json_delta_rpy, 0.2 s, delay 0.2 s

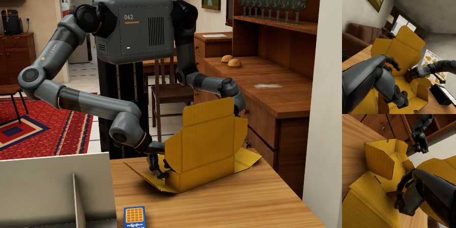R 501 -142 39, 38 11 -92, -5 99 10, 0, tips 17 35 107, 24 49 108, 6 45 63, -14 42 56. L 423 67 131, -13 -93 -35, -99 16 -5, 40, tips 17 -8 117, 27 -85 118, 6 -44 75, -13 -40 67. Base. Camera 1414 -721 589, -80 52 -30, 55 84 -3

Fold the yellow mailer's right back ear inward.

{"left": {"position": {"x": -2.3, "y": 5.1, "z": -0.7}, "rotation": {"roll": -3.2, "pitch": 4.6, "yaw": 4.6}}}
